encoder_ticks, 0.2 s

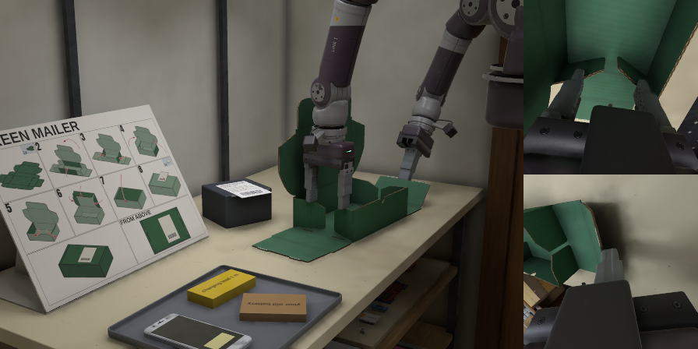R joints 21 65 36 52 41 47 -55, 479 -236 52, 0 52 -86, 1 -86 -52, 0. L joints -9 56 24 83 -1 18 -80, 464 121 77, 0 1 -100, -100 0 0, 70. Torso joints 881. Base. Camera -278 1191 455, 63 -74 -24, -76 -65 0
2286,2785,2455,2643,2514,2585,1423,0,1941,2685,2316,2991,2038,2247,1140,70,881,0,0,2048

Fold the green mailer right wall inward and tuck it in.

2261,2740,2477,2676,2551,2591,1415,0,1942,2698,2317,2983,2041,2244,1136,70,880,0,0,2048
